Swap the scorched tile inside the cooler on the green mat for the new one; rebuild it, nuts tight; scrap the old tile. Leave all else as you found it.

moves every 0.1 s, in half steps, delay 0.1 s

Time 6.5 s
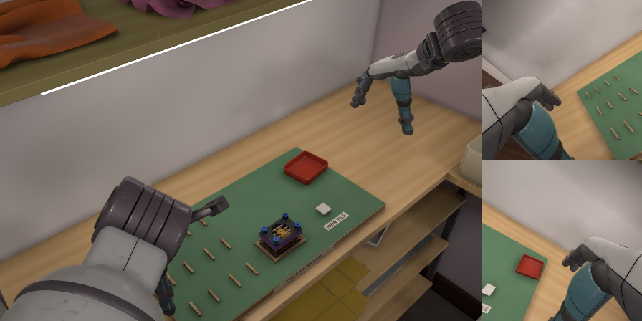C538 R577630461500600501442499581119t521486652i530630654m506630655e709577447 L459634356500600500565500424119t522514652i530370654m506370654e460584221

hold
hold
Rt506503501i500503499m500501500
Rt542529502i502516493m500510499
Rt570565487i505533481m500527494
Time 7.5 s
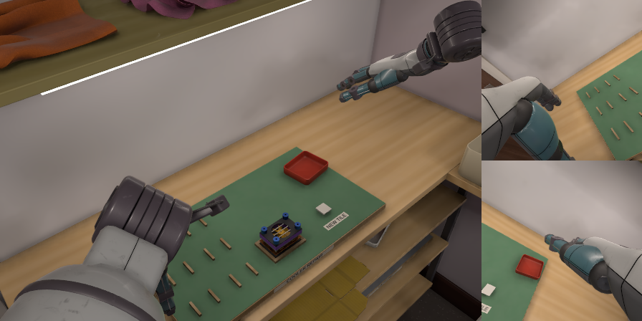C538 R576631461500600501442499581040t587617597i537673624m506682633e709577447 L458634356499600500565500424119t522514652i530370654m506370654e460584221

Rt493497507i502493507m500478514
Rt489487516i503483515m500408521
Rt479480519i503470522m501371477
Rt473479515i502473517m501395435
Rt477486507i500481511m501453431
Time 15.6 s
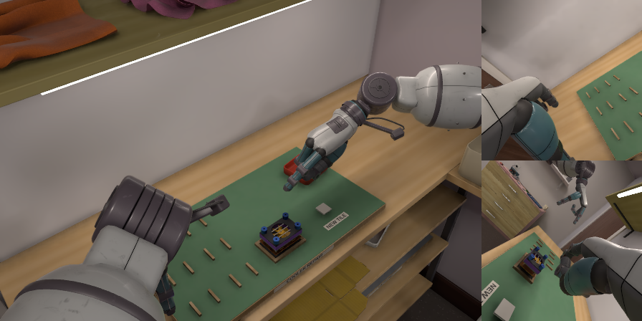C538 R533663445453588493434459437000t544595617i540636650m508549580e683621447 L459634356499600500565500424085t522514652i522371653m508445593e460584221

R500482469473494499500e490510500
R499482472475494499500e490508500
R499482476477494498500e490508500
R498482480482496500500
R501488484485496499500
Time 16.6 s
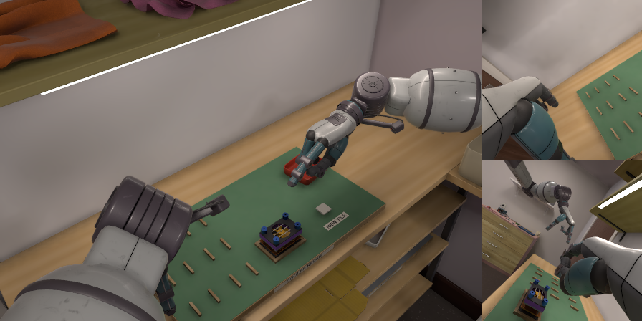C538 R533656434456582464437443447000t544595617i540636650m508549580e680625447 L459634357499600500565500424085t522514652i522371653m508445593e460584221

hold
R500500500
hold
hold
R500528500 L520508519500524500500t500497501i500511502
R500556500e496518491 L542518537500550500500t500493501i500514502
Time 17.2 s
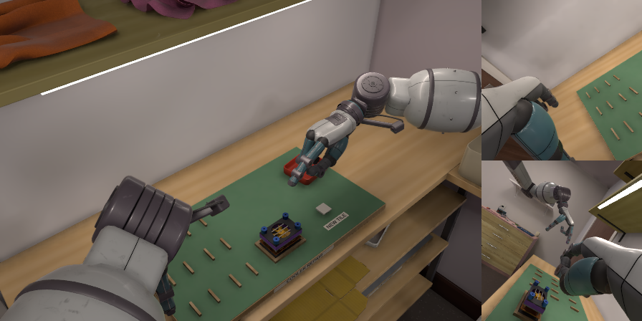C538 R533656434456582463437443448000t544595617i540636650m508549580e680625446 L459634357499600500564500423085t522514652i522371653m508445593e460584221

R502578498500498500500e493526487 L554526549500566500500t500490501i500516501
R500570502e493524487 L555524552500570500500t500489500i500512500
R500550500 L555524552502570498500t499490500i499511500
L557522552502570498500t500490500i500510496
L557522550502570498500t500489500i501511490
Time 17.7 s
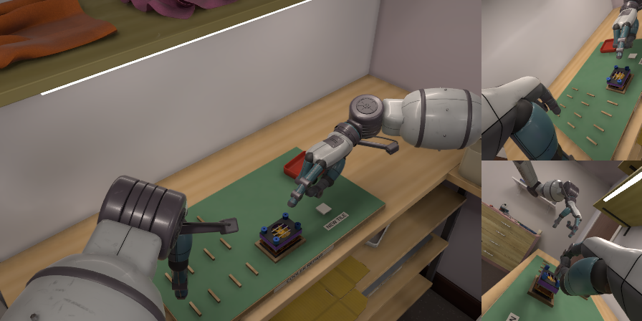C538 R533671434456582463438442447000t544595617i540636650m508549580e678630444 L472640369499600500513500401060t521499653i521393654m508445593e458590229

L557524550500570500500t500490499i502510485
L555524552500570498500t500489494i502509485
L557524552500570498500t502488486i502509491
L557524552502570498500t503489482i502510496e486540594
L557524550502570500500t502492486i502510499
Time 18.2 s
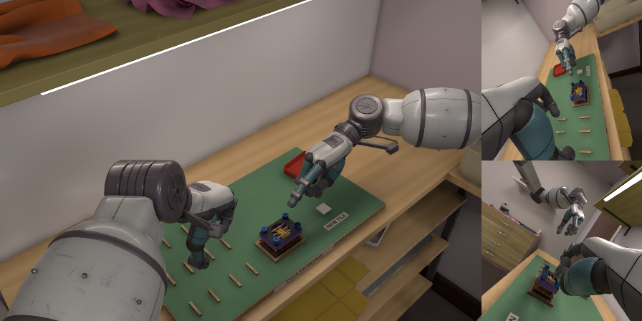C538 R533671434456582463438443447000t544595617i540636650m508549580e678630444 L486646381500600500454500411033t523481644i525410636m508445593e454600247

L555522550500570500500t501493492i501506499
L557522552500570500500t500491498i501505500
L557524552498570500500t500491499i500503500
L557526552498570500500t500493500i500502500
L555522550500570500500t500498500e516522625
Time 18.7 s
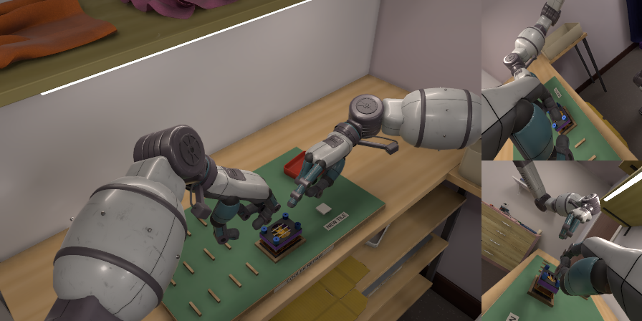C538 R533671434456582463437443447000t544595617i540636650m508549580e678631444 L500652394500600500411500454015t524468633i526420635m508445593e453610274

L552522547500568500500t500498500
L545520542500568500500t500498500
L542522537498566500500t500500499i500502499
L535522532498548500500t500497498i500504498m500500497
R500500500 L530526527498526502500t500501500i499500500m500501500
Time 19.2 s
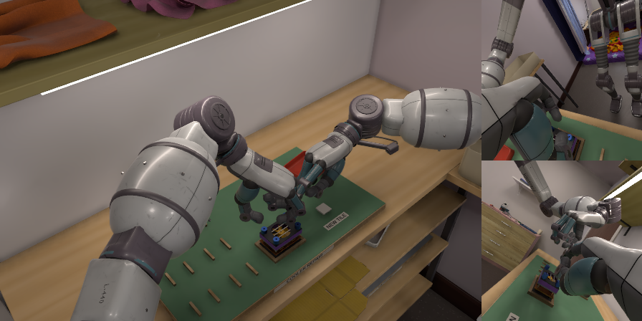C538 R533671434456582463438443447000t544595617i540636650m508549580e678630444 L512657405501600500401501511011t524465633i526421635m508445593e458616304

L518528517500508502500t500498500i500501500m500500499
L509528506i500498501m500500502
L502520500
R500500500
hold
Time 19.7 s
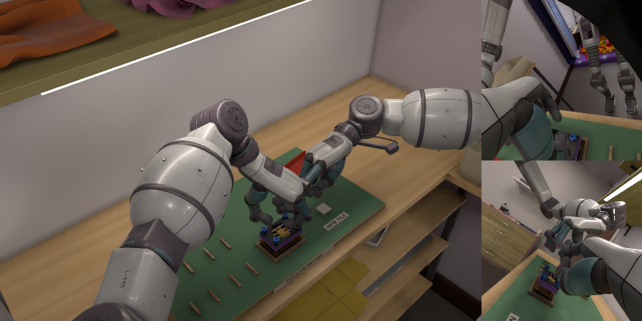C538 R533671434456582463438443447000t544595617i540636650m508549580e678630444 L515663408500600500402500517009t524463633i526421635m508446593e462619311

hold
hold
R500528502502502500500 L498518500e500500500
R501556504 L496536501
R500574502502502500500 L496550503500502500500
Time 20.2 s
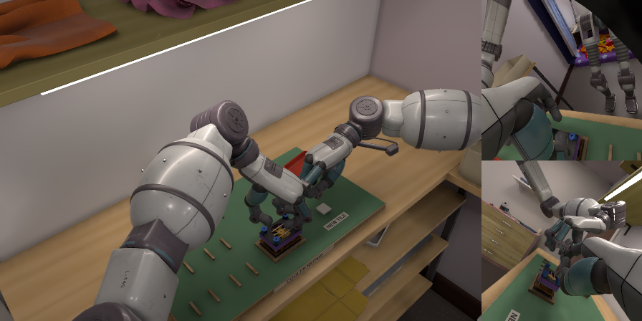C538 R533674434456582464437443447000t544595617i540636650m508549580e678631443 L515665408500600500402500517009t524463633i526421635m508446593e462618311

R498562502 L496546503
R498548502500502500500e494516491 L498530502
R500534500
R500528500
R502526498
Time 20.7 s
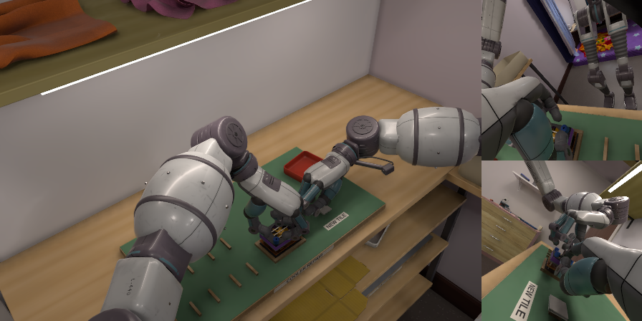C538 R533687435455582464437443448000t544595617i540638649m508549580e676637440 L515673408500600500402500518009t524463633i526421635m508446593e463622311

R500522498
hold
R497512496i500493503
Ri500492504
Ri500490504
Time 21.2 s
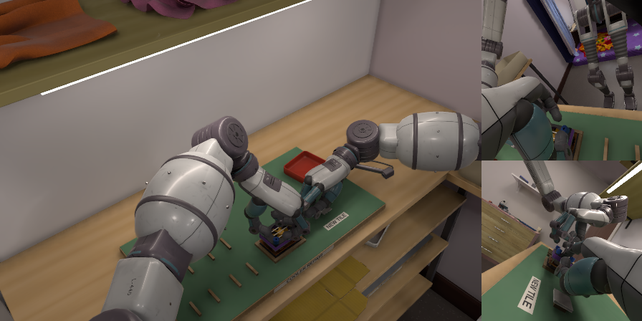C538 R533689435454581463438441449000t544595617i541644646m508549580e676639439 L515673408500600500402500518009t524463633i526421635m508446593e463622311

Ri499489505 L498508500
Ri499488505 L498524500
Ri499484506 L500530500
Ri499485506 L500518500
Ri499484506
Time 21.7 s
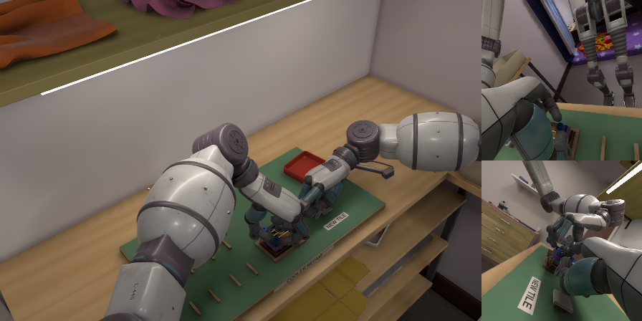C538 R533688435454580462438440449000t544595617i541643646m508549580e676639439 L515677408500600500402500518009t524463633i526421635m508446593e464624311

Ri499484506 L498500500
Ri499483506
Ri499482506 Lt500499500i500501500
Ri499481506 Lt500495500i500504500
Ri499481507
Ri499481507 Li500505500
Ri499480507 Li501505500
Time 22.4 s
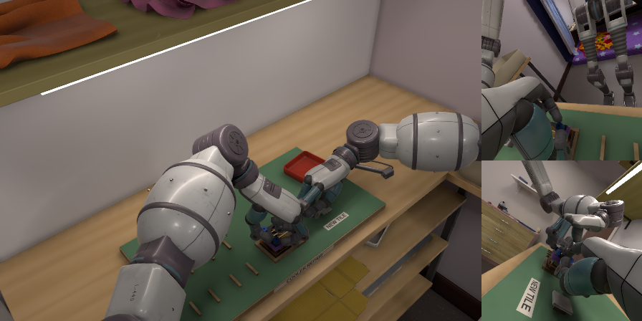C538 R533688435454580462438440449000t544595617i541641647m508549580e676639439 L515677408500600500402500518004t525460633i526423635m508446593e464624311

Ri498478507 Lt500503500
Ri498478507 Li501505500
Ri498477507 Lt500498499i500502499m500500499
Ri498476507 Lt501491497i501507496m500500496
Lt501485494i502512493
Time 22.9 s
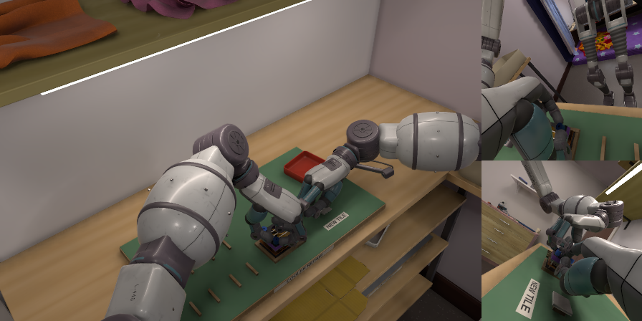C538 R533688435453580462438440449000t544595617i541640648m508549580e676639439 L515677408500600500402500518002t524460632i527428635m508446593e464624311

Ri498475507 Lt501489496i502509495m500500496
Ri497475507 Lt501493498i501507497m500500496
Ri497474507 Lt501495499i501506498m500500496
Lm500500496
Lt501494498m500500496
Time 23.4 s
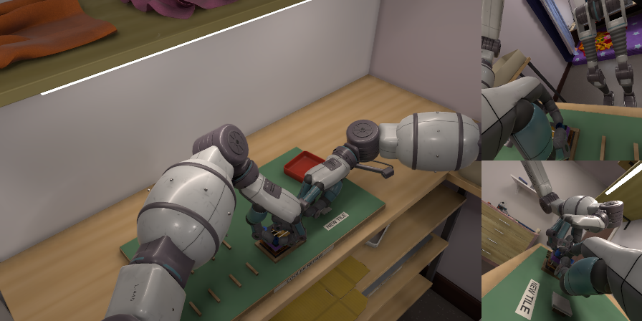C538 R533687435453580462438440449000t544595617i540638649m508549580e676639439 L515677408500600500402500518000t524457633i527429635m509445586e464624311

Ri497474506
Lm500500496
Ri497473506
L497502505
Lt502494497m500499498
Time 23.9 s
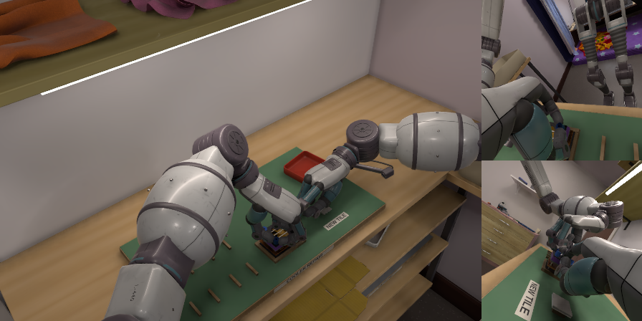C538 R533687434453580462438440449000t544595617i540637649m508549580e676639439 L515677408500600500402500518000t523457633i527429635m509445580e464624311

hold
Ri498474506 Lt502493497i502508496
Lt502491496i502510495
Lt502489495i502511494
L497502505500490500500t502487494i502513493
L497502505500470500500t502486493i502514492
L495502505500452500500e487502454
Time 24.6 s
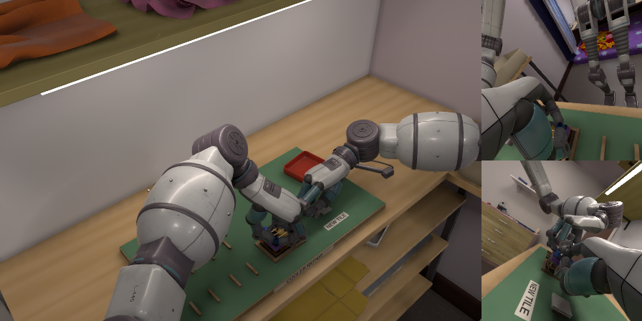C538 R533687434453580462438440450000t544595617i540636649m508549580e676639439 L515677408500600500401500514000t524456632i528429635m509444579e464624310

Ri498474507 L494502503500446500500
L494500501500444498500
L494500501500444498500
L496500501502456500500
L496500501502476500500
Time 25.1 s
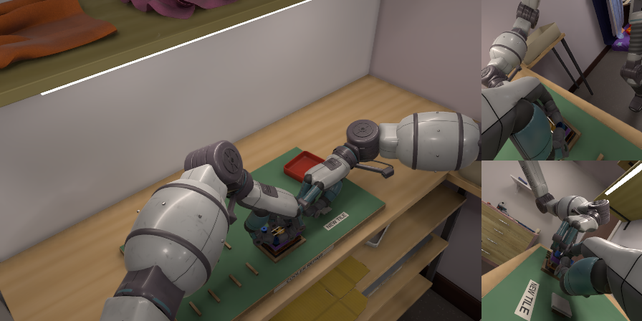C538 R533687435453580462438440450000t544595617i540637650m508549580e676639439 L514677408500600499405500469000t522456632i527430635m509444579e461625298

hold
hold
L496500503500478500500
Ri497474506 L494502503500458500500
L494500501500446500500e491496453
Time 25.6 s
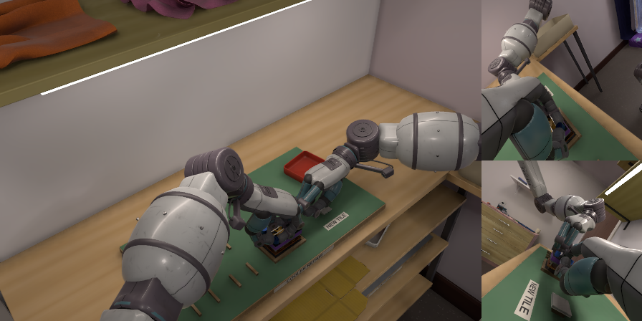C538 R533687435453580462438440450000t544595617i541637650m508549580e676639439 L514678408500600500411500455000t522456632i527430634m509444579e461626294

L494500501500444500500t506486493
Ri498474506 L492500502500444500500
L494500501502448500500
Ri498474505 L494500501502466500500
hold
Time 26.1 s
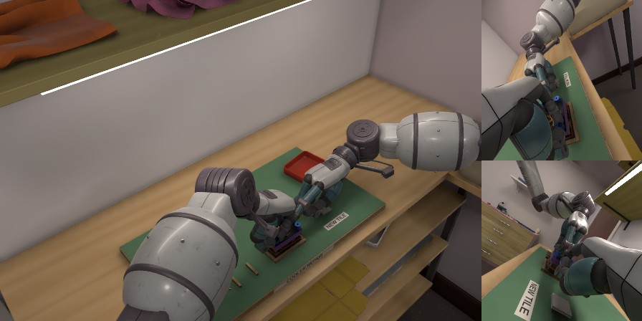C538 R533687435453580462438440450000t544595617i540636650m508549580e676639439 L513677408500600500439500421000t522456632i527430634m509444579e460626284

R502522502
hold
hold
L498502498500478500500
L498502498500458500500
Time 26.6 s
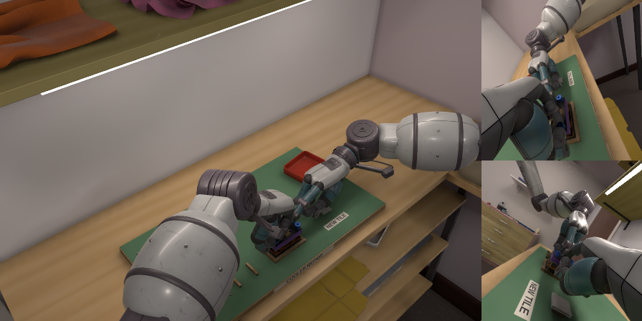C538 R533687435453580462438440450000t544595617i540636649m508549580e676639439 L513677408500600500441500419000t523456632i527430635m509444579e460626282

Ri497473506 L499502496500446500500
L499500496500446500500
L499502496500446500500
L500502498500448500500
Ri498473507 L500500498500466500500
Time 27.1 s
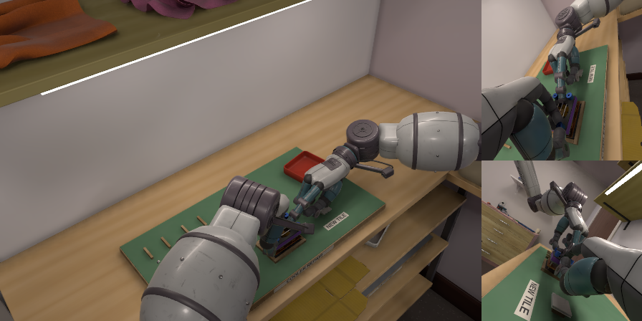C538 R533687435453580462438440450000t544595617i540636649m508549580e676639439 L513677407500600500483500401000t523456632i527429635m509444579e462631277

hold
hold
hold
Lt504489495i502510495
Lt501496499i501504499
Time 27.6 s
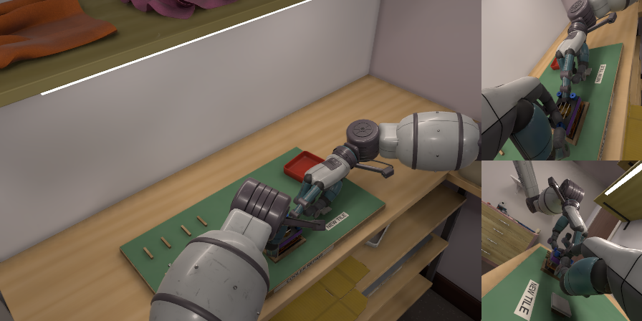C538 R533687435453580462438440450000t544595617i541636650m508549580e676639439 L513677407500600500493500400000t524456632i527429635m509444579e464634277

Ri497473506 Lt500501500i500501500
Li500500499
Lt500501499i500500499
Lt500501499i500499499
Lt500503499i499498499
Ri497473506 Lt501507500i499493499m500501504
Lt501505501i499492500m500500507
Lm500500507
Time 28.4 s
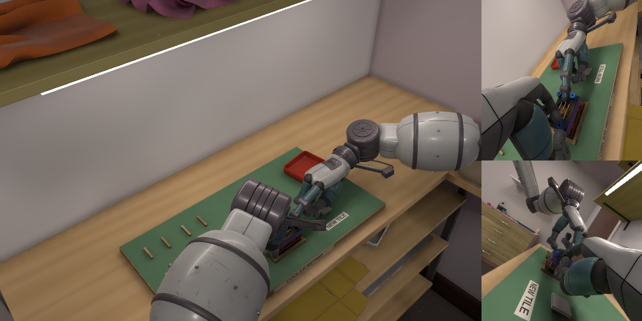C538 R533687435453580462438439450000t544595617i540636650m508549580e676639439 L513677407500600500493500400006t523461632i527425634m509445579e464634277

Li500499501m500500508
Lm500500506
Lm500501506
hold
hold
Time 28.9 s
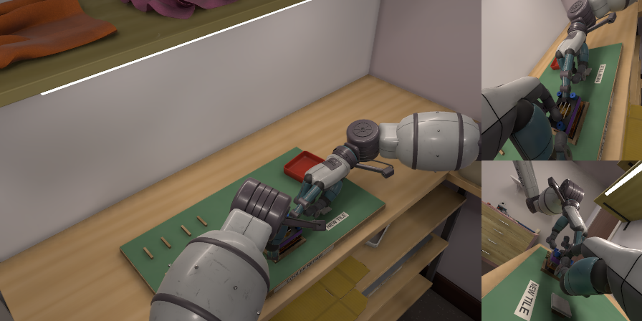C538 R533687435453580462438439450000t544595617i540636650m508549580e676639439 L513677407500600500493500400011t524464633i526420635m509445591e464634277

L500484502
L501470504500504500500e489480508
L499470504500524500500
Ri497474506 L501486504498546500500
L499498504498562500500
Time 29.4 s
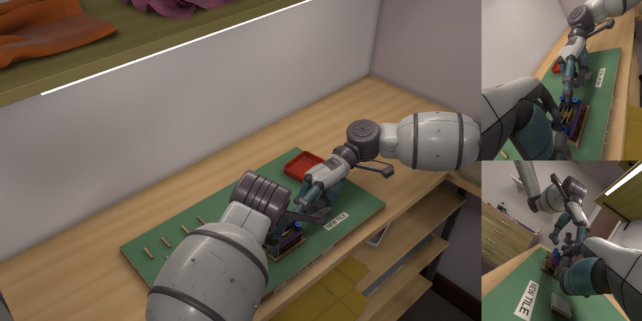C538 R533687435453580462438440450000t544595617i540636650m508549580e676639439 L513673407500600501487501401010t524464633i526420635m509446593e462630278

L499500506500568498500
Ri497474506 L499502506500572498500
L501502506500572498500
L501504506500572498500
L501506504500572498500
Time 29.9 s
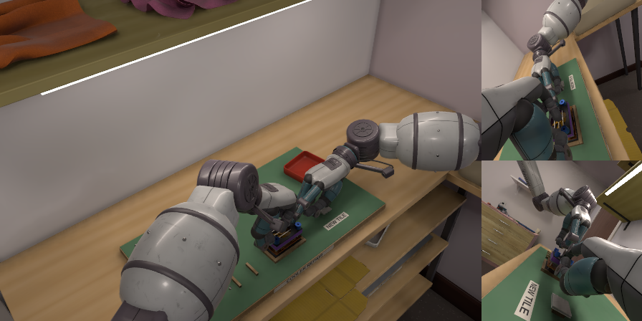C538 R533687435453580462438440450000t544595617i540636650m508549580e676639439 L513672407499600500435500424010t524464633i526420635m509446593e458623283

L501504506498572498500
L503504506498572498500
L501504506498570498500
L501506506498570500500
L501506506498572500500e513488577
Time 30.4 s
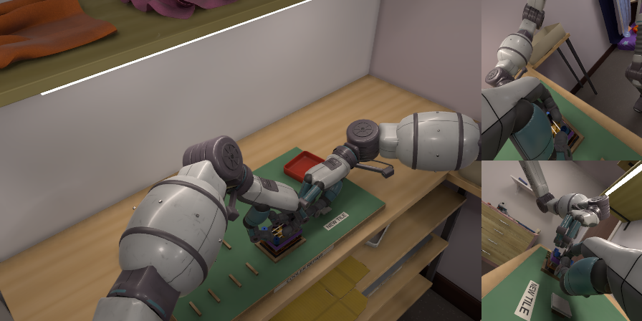C538 R533687435453580462438439450000t544595617i540636650m508549580e676639439 L514673408500600501403500474010t524464633i526420635m509446593e460623298

L503506506498568500500
L501504504498544500500
L500504502498520500500
hold
hold
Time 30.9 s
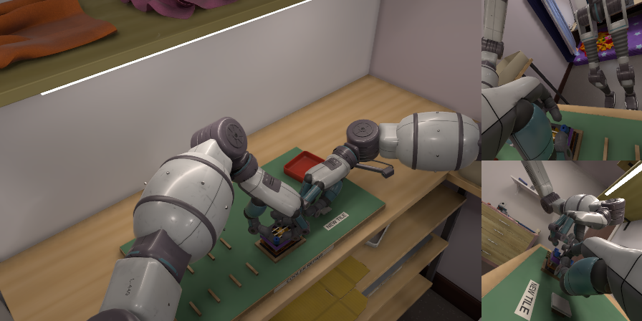C538 R533687435453580462439439450000t544595617i540636650m508549580e676639439 L515673408500600501402500518010t524464633i526420635m509446593e463621311

hold
L501516504
L500530502
L500528502
hold
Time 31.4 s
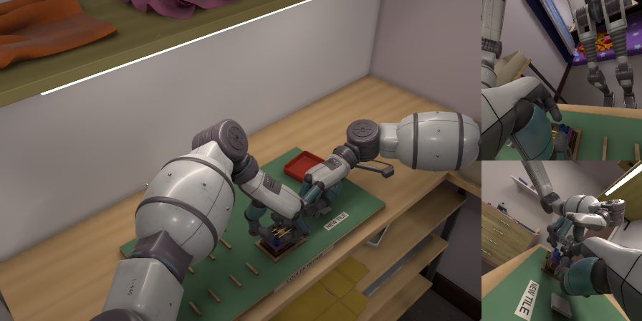C538 R533687435453580462438439450000t544595617i540636650m508549580e676639439 L515676408500600500402500519010t524464633i526420635m509446593e463622311

hold
hold
hold
Lt500497500i500504500
Ri498474506 Lt500496500i500505500
Li500505500
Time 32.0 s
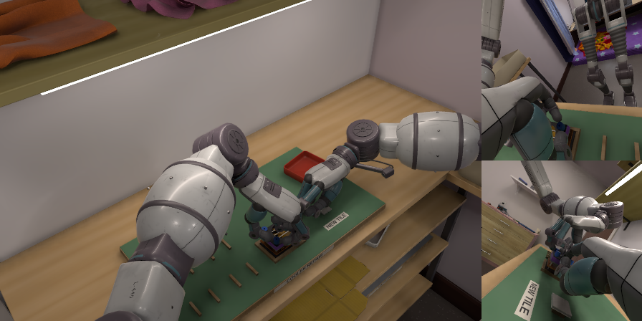C538 R533687435453580462438439450000t544595617i540636650m508549580e676639439 L515677408500600500402500519008t524463633i526422635m509446593e464623311

Lt500497500i501505500
Lt500498500i501505500
Lt500497500i501505500
Lt500497500i500500499
Ri497475506 Lt500500501
Lt501495497i501507496m500500499
Lt502489494i503514493m500500496
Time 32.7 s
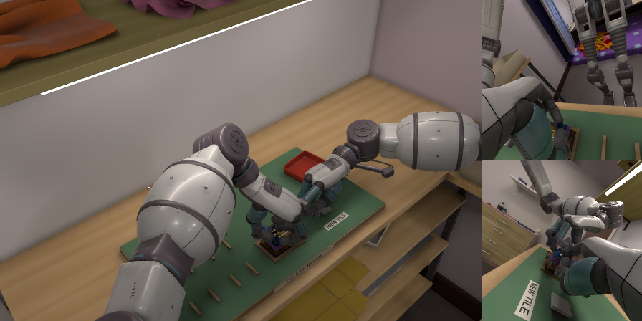C538 R533687435453580462438440450000t544595617i540636650m508549580e676639439 L515677408500600500402500519002t524458633i527427635m509446593e464623311

Lt502483491i503519490
Li503517491m500500496
Li501517491m500500496
Lm500500496
Lt503484492m500500496
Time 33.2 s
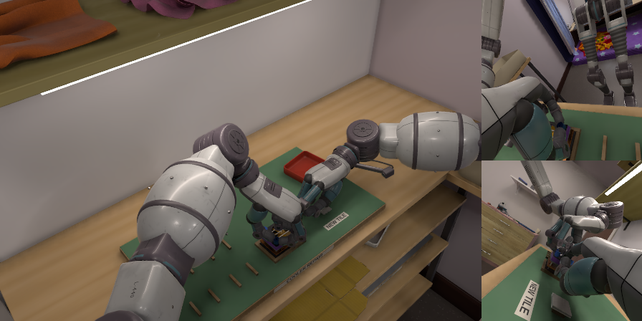C538 R533687435453580462438440450000t544595617i540636650m508549580e676639439 L515677408500600500402500519000t523457632i529430635m509446587e464623311

Lm500500496
hold
L496502501500496500500m500500496
L496502499500480500500
L496502499500460500500
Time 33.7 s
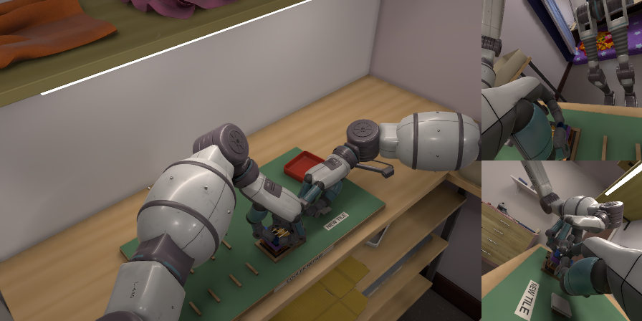C538 R533687435453580462438440450000t544595617i540636650m508549580e676639439 L515677409500600500401500516000t524457632i529430635m509446581e464623311

Ri498474506 L494502499500448500500t504484492m500498498e485504446
L494502499500446500500
L496500499500446500500
L496500499502448498500
L496500501502466498500
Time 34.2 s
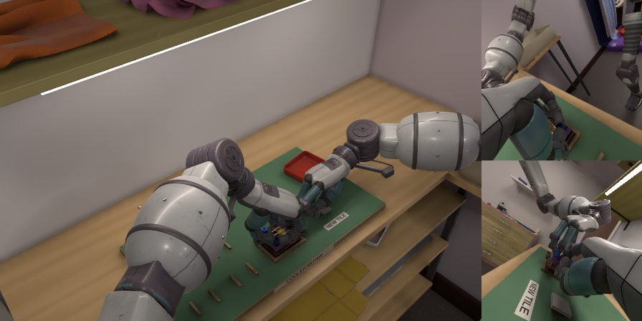C538 R533687435453580462438439450000t544595617i540636650m508549580e676639439 L514677408499600499404499473000t522456632i529430635m509444578e461624300

hold
hold
hold
L496502501500478500500
L496502501500458500500
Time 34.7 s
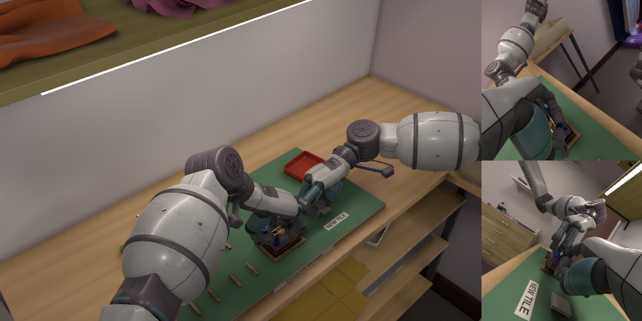C538 R533687435453580462438439450000t544595617i541636650m508549580e676639439 L514677408500600500407500463000t522456632i529430635m509444578e461625295

Ri497474506 L496502499500446500500e492496451
L496502499500444500500
L496502499502444500500t507484492
L496502499502448500500
L498500498502466500500
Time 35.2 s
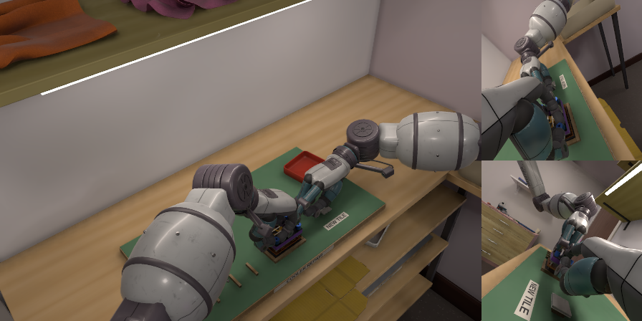C538 R533687435453580462438439450000t544595617i540636650m508549580e676639439 L514677408500600500433500426000t522456632i529430635m509444578e459625285

hold
hold
hold
L498502498500480500500
L498502498500458500500
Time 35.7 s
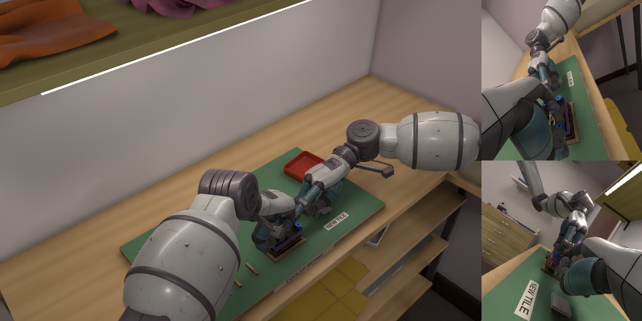C538 R533687435453580462438439450000t544595617i540636650m508549580e676639439 L513677408500600500442500419000t522456632i529430635m509444578e459625282

L497502496500446500500
L499502496500446500500t507484492
Ri497474506 L500502498500446500500
L500502498500448500500
L500502498502466500500
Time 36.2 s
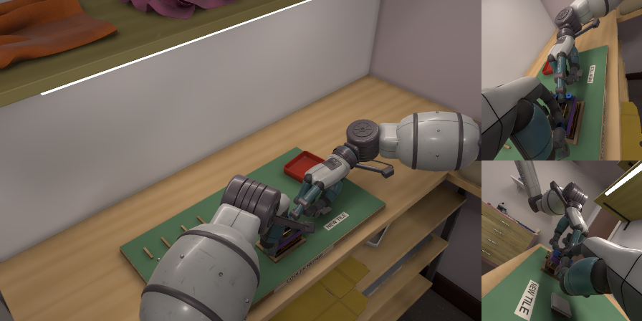C538 R533687435453580462438439450000t544595617i540636650m508549580e676639439 L513677407500600500483500401000t523456632i529430635m509444578e462630278

hold
L502502500500498502500
hold
hold
hold
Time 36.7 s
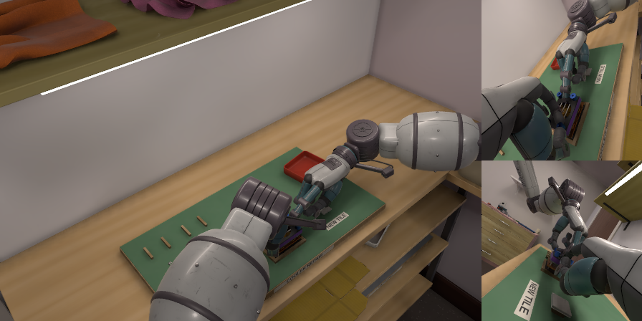C538 R533687435453580462438439450000t544595617i540636650m508549580e676639439 L513677407500600500493500400000t524456632i529430635m509444578e464633277

Lt503492496i500509496
Lt500501500i500501500
Li501500500
L500502500i501500500
Lt501500500i500500499
Lt501501500i500500499
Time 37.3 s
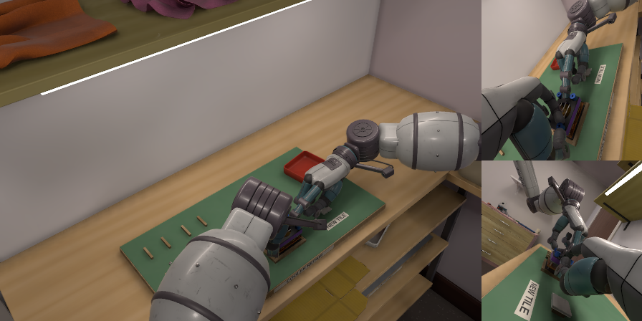C538 R533687435453580462438439450000t544595617i540636650m508549580e676639439 L513677407500600500493500400001t523458632i530428636m509444578e464633277

Lt501505500i499496499m500500501
Lt501509500i499491499m500501506
Lt500506500i496490499m500500507
Lt500502501i497495500m500500507
Li498500501m500500507
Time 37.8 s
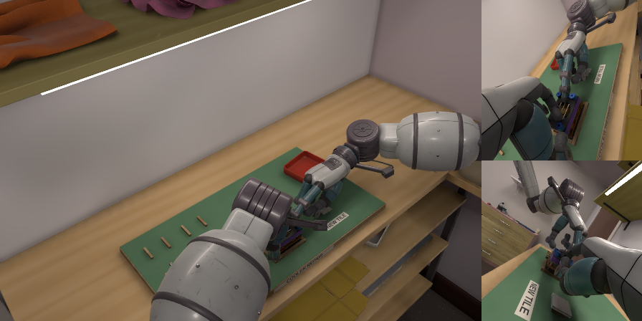C538 R533687435453580462438439450000t544595617i540636650m508549580e676639439 L513677407500600500493500400013t524465632i527419635m509444584e464633277

Lm500501506
Lt500499500m500501505
Li500501500m500501503
hold
L498500502m500500501
L498484502e491488506
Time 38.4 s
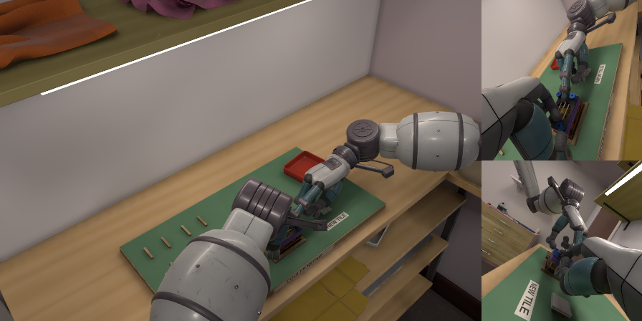C538 R533687435453580462438440450000t544595617i540636650m508549580e676639439 L513677407500600500493500400010t524464633i526420636m509446592e464633277

L497468505500504500500
L496470509500522500500
L496486511500544498500
L492498512498560498500
L491502514500568498500
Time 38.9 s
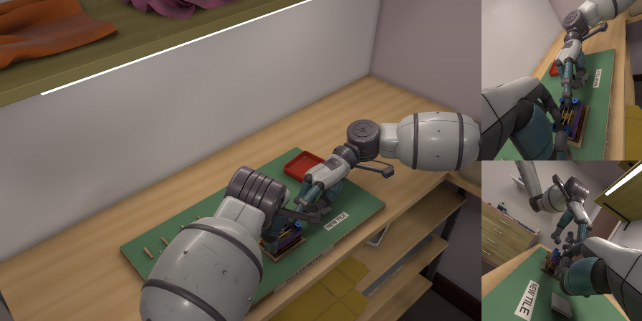C538 R533687435453580462438440450000t544595617i540636650m508549580e676639439 L513672408500600501479500402010t524463633i526420636m509445593e460628279

L491502516500572498500
Ri497475506 L493506516500572498500
L493506516500572500500
L491506518500572500500
L493504518498572498500
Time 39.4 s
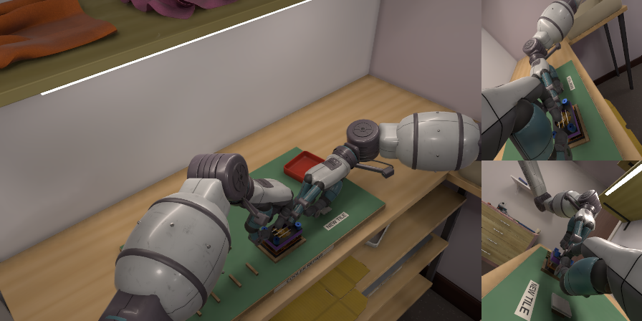C538 R533687435453580462438440450000t544595617i540636650m508549580e676639439 L511672411499600501427500431010t524463633i526420636m509445593e458622288

L493504518498572498500
L493506516498572500500e514490583
L491506516498572500500e516486584
L491506516498572500500e521484588
L493506516498568500500e522488583
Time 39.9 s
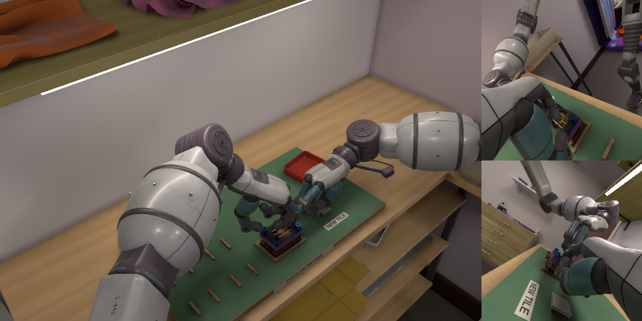C538 R533687435453580462438440449000t544595617i540636650m508549580e676639439 L510673414500600501401500486010t524463633i526420636m509445593e461621306

L496506511498544500500
L497504507496518501500
Ri498474506
L498502500
hold
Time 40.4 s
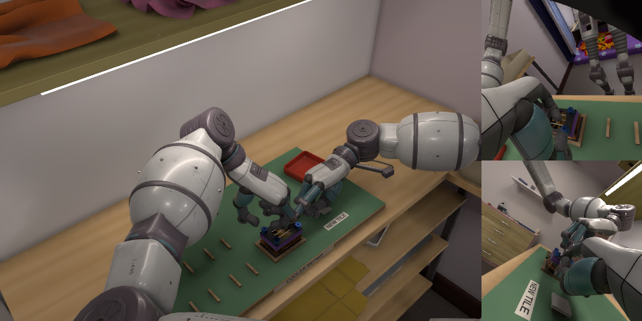C538 R533687435453580462438439449000t544595617i540636650m508549580e676639439 L509673416500600500402500518010t524463633i526420636m509445593e464619317

L500512502
L498526502
L498530502
L498520502
L498506502
